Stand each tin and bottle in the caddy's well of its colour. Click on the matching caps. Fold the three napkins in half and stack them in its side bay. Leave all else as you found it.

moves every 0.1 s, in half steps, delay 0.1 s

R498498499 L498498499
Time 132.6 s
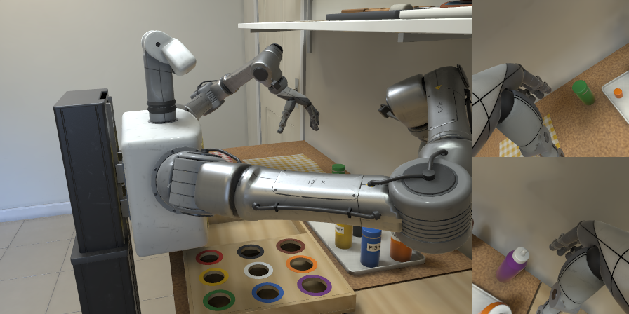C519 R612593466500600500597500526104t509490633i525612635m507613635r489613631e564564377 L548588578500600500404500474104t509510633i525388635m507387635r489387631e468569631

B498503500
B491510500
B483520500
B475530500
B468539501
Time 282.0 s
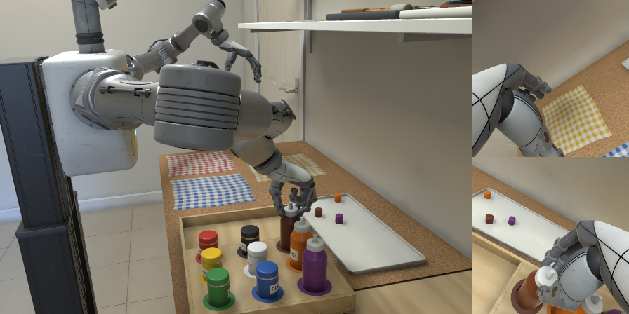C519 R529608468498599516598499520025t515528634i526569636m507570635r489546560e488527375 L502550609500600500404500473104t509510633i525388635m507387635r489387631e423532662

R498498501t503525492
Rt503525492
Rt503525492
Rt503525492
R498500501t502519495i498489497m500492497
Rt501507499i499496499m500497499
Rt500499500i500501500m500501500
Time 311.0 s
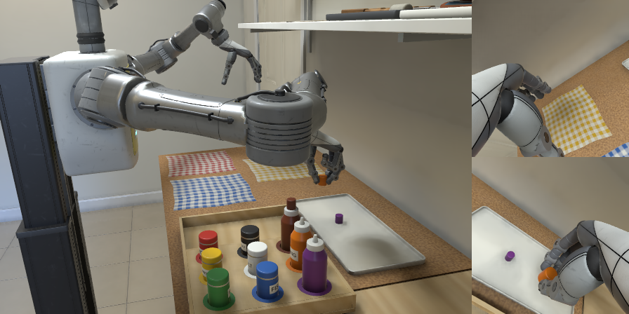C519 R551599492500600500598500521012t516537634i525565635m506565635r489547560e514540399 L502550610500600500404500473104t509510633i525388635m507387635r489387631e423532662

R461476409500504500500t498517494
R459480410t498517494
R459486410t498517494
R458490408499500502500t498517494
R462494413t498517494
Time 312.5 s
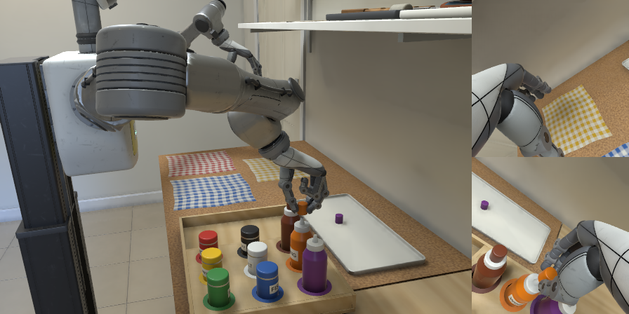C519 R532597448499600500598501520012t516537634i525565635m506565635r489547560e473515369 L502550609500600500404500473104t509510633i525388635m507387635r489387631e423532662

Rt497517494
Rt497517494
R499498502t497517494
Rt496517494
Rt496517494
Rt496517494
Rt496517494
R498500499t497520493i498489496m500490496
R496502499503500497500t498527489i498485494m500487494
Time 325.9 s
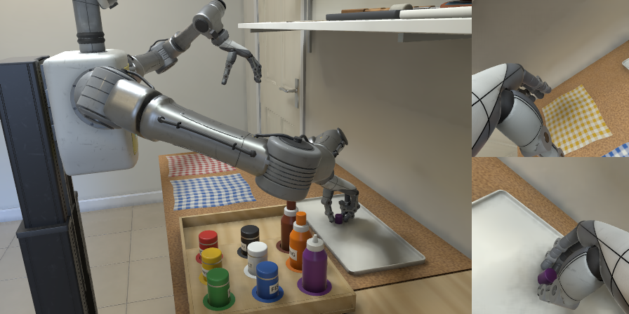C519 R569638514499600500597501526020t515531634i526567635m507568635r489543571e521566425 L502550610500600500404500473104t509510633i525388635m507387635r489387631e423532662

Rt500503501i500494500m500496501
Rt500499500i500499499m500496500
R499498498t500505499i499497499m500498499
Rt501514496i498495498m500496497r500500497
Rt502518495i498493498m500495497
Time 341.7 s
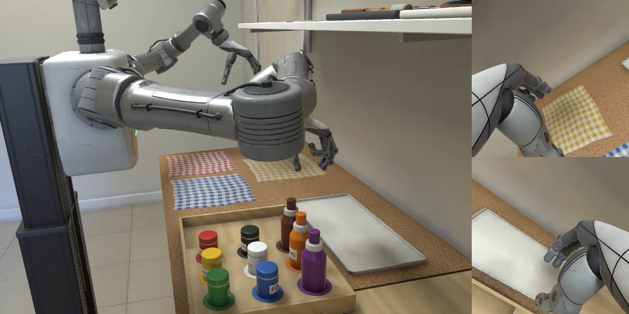C519 R543588489500600501598500520049t513518634i526583635m507584635r489544571e511536396 L502550610500600500404500473104t509510633i525388635m506387635r489387631e423532662

R499500496
hold
hold
hold
B498502500
B493507500
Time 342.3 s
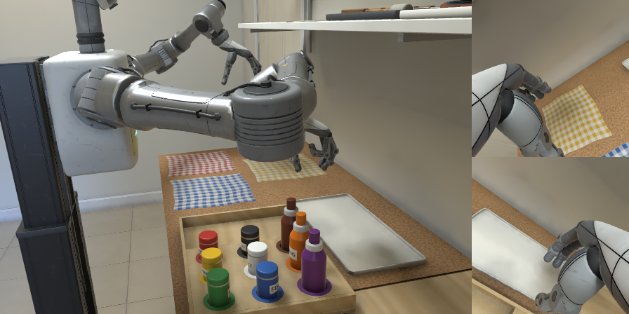C519 R543588489500600501598500520049t513518634i526583635m507584635r489544571e511536396 L502550610500600500404500473104t509510633i525388635m507387635r489387631e423532662

B486515500
B479523500
B472530500
B466537500
B461542500
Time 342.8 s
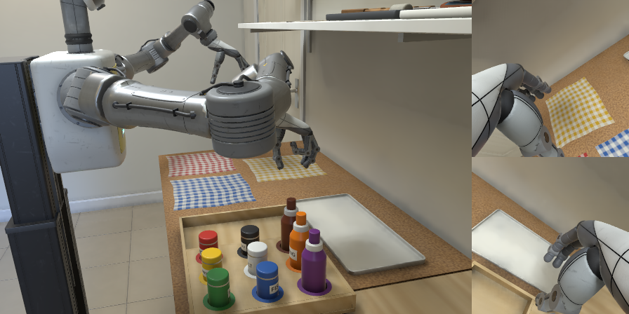C519 R531588496500600501598500520049t513518634i526583635m507584635r489544571e500536402 L489550617500600500404500473104t509510633i525388635m507387635r489387631e412532669

B457546500
B454549500
B453550500
B453550500
B455549501
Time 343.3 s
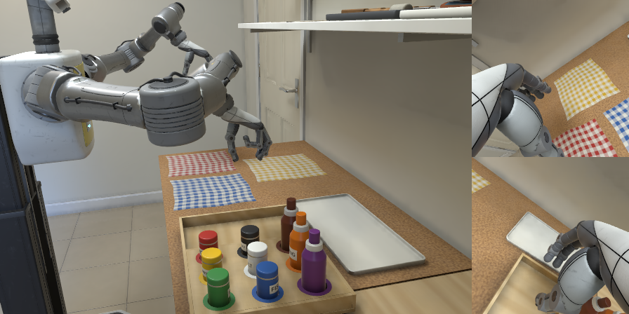C519 R498588517500600501598500520049t513518634i526583635m507584635r489544571e466536423 L457550637500600500404500473104t509510633i525388635m507387635r489387631e378532690

B456547501
B460543500
B464538500
B470532500
B477525500
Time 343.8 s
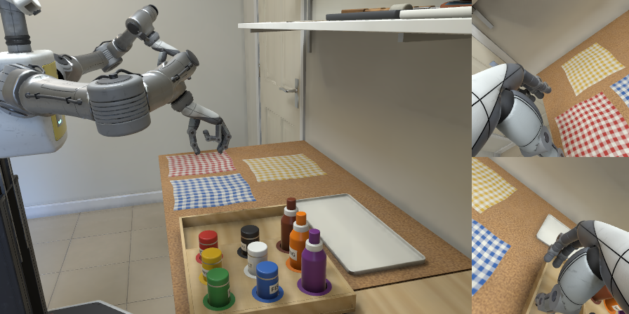C519 R475588532500600501598500520049t513518634i526583635m507584635r489544571e445536437 L433550652500600500404500473104t509510633i525388635m506387635r489387631e357532703

B484517500
B492509500
hold
hold
hold
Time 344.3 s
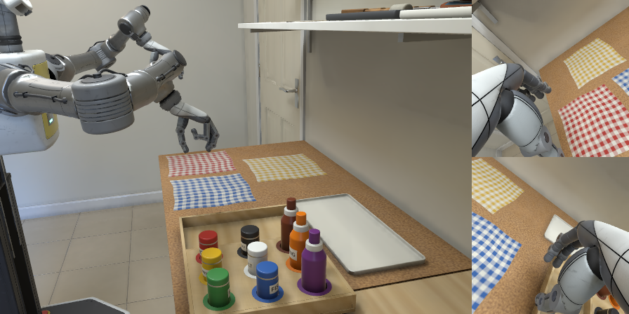C519 R468588536500600501598500520049t513518634i526583635m507584635r489544571e436536442 L427551656500600500404500473104t509510633i525388635m506387635r489387631e348532709

R494496500
hold
hold
hold
hold
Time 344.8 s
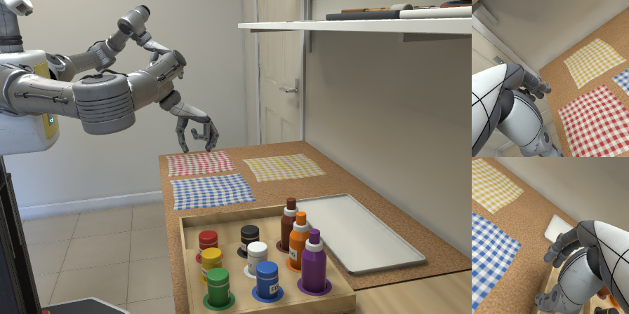C519 R468588536500600501598500520049t513518634i526583635m507584635r489544571e436536442 L427550656500600500404500473104t509510633i525388635m506387635r489387631e347532709

hold
hold
hold
L496500495498500501500
L497506484490498501500
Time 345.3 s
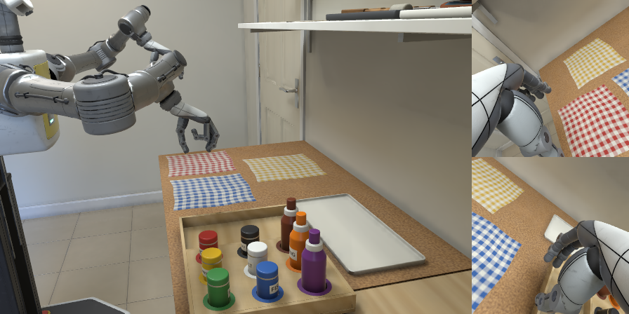C519 R468588536500600501598500520049t513518634i526583635m507584635r489544571e436536442 L427550656500600500404500473104t509510633i525388635m506387635r489387631e347532709

L498514471480498504500e508512498
L498520457471496507500e508510498
L496524443461492509500e510518499
L494526429451488512500e510526499
L490524417441484518500e512530497
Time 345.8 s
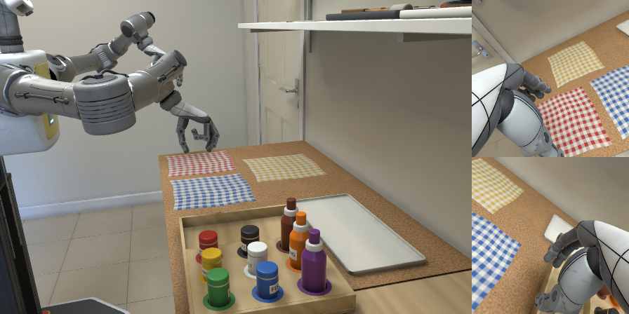C519 R468588535500600501598500520049t513518634i526583635m507584635r489544571e436536442 L426556642494595470406485470104t509510633i525388635m506387635r489387631e349536708

L487520408430480525500e508534498
L486512402422474531500e507538496
L487500400414466542500e507544496
L491488405410460554500e508548493
L502476414405454566500e510556491
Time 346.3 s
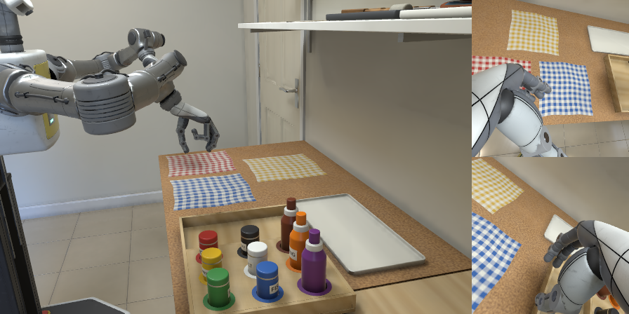C519 R468588535500600501598500520049t513518634i526583635m507584635r489544571e436536442 L423557617486556418424441473104t509510633i525388635m506387635r489387631e351543708

L514468429402450579500e507560489
L532464445400446592500e503560491
L552464464400442600500e508558485
L572470481399442611500e508558485
L591482496400442619500e515556481
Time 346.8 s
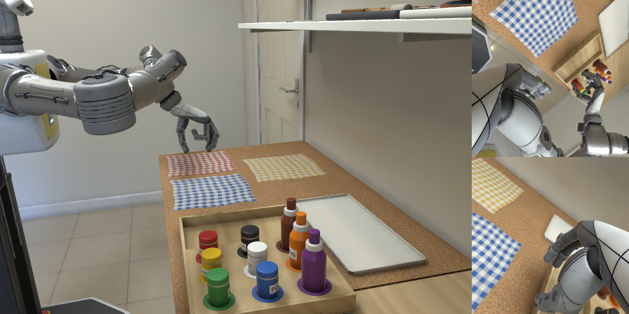C519 R468588535500600501598500520049t513518634i526583635m507584635r489544571e436536442 L433545602524472407494404527104t509510633i525388635m506387635r489387631e353557705

L605498509401444623500e521548479
L613514515403446623500e529538479
L615532516405446622500
L605546511411448616500
L591556504418450610500
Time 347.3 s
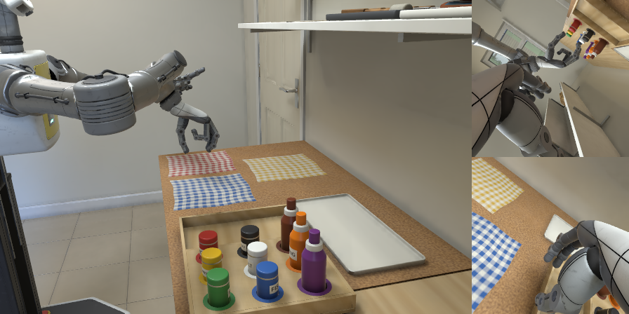C519 R468588535500600501598500520049t513518634i526583635m507584635r489544571e436536442 L465548607593484466532488594104t509510633i525388635m506387635r489387631e359567700

L575570501424450604500
L558580498429448598500e553498474
L539590492434446595500e555492473
L524594491441446588500e554490471
L509598489449444582500e550492473
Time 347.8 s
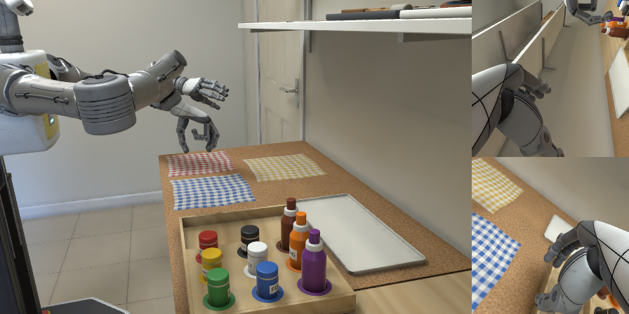C519 R468588535500600501598500520049t513518634i526583635m507584635r489544571e436536442 L482572608581559495466553578104t509510633i525388635m506387635r489387631e373568694

L494594493458442575500e548488473
L482590495465442567500e545488474
L474580497473444558500e542486473
L469572501480446552500e540484474
L466562504486448546500e536488475
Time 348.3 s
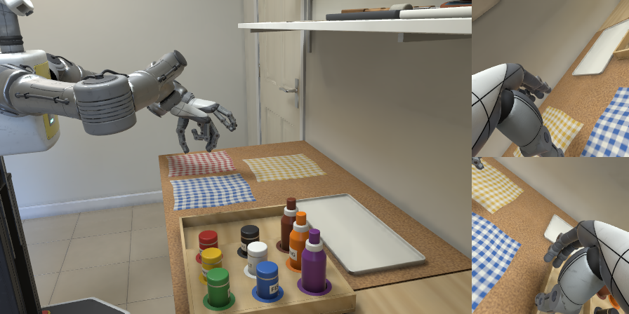C519 R468588535500600501598500520049t513518634i526583635m507584635r489544571e436536442 L478598606533594497410533528104t509510633i525388635m506387635r489387631e384565687

L464552506492452538500e534488475
L467540508498458530500e530484481
L469534509501464525500e526488482
L473524508501472518500e520492484
L477516507502478514500e517492487
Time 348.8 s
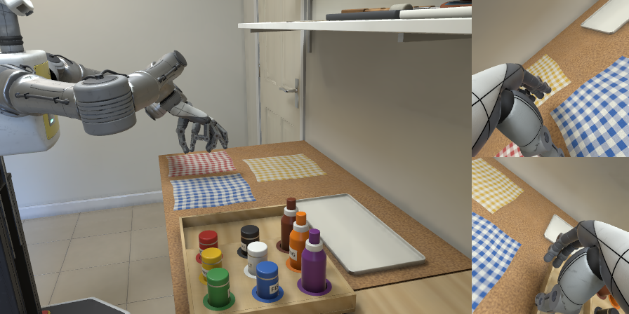C519 R468588535500600501598500520049t513518634i526583635m507584635r489544571e436536442 L469611608505600498401505489104t509510633i525388635m506387635r489387631e391563682

L485510505503484510500e514494490
L491504505
L497500503502498501500
hold
hold
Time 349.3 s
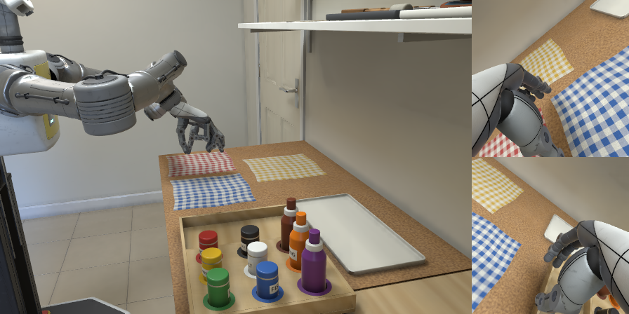C519 R468588535500600501598500520049t513518634i526583635m507584635r489544571e436536442 L466613609500600500402500479104t509510633i525388635m506387635r489387631e393562680

hold
hold
L496498501
L494496502
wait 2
R500506506 L498502501t500499500i500501500m500501500r500501500
R502514514 L498506501t500496501i500502501r500503500
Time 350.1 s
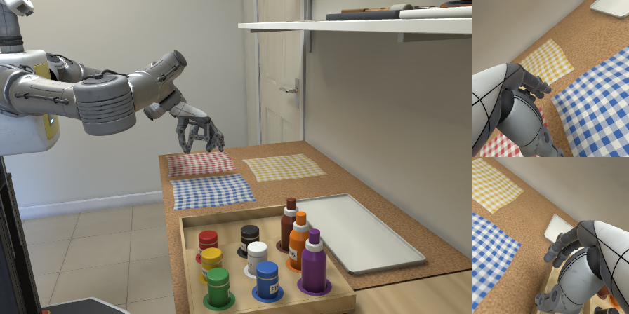C519 R468588535500600501598500520049t513518634i526583635m507584635r489544571e436536442 L466613609500600500402500479104t509510633i525388635m506387635r489387631e393562681

R505528524 L498512501t500487503i500507502m500505500
R508538533499500498500t500499500i500501500 L498514501t500497500i500503500m500503500r500502500
R511542538 L498518501t500499499i500504500m500505500r500504500
R511544538 L498522499499500498500t499498500i500501500m500501500r500506500
R509546539 L496528499t500502499i500499499m500501500r500501500
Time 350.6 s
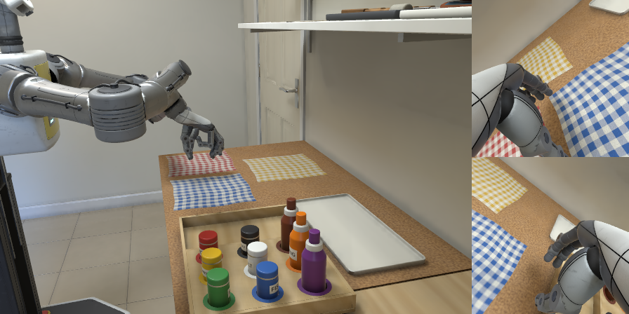C519 R470596542500600500598500520050t513518634i526584635m507584635r489544571e440543449 L466616609500600500402500479094t510503634i525394636m506392635r489391631e393564680

R509548539m500501500 L496530499t500499500i500502500m500503500r500502500
R511546538 L498530501t500498499i500503499m500505500r500505500
R511548538499500498500 L498532501t501495500i500506500m500506500r500507500e496516495
R508552535499500496500 L498532501t501493500i500507500m500505500r500505500e496514495
R507554531 L498532501499500498500i500506500m500506500r500505500e496516495
